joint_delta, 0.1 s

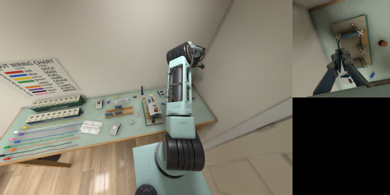R joints 13 65 -44 62 43 68 36, 569 -357 128, 1 0 -100, -100 1 -1, 3. Torso joints 411. Base. Head -11 52. Camera -6 120 740, 60 -12 -79, -20 -98 0

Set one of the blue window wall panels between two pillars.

R494519485501526494489497 B500500500
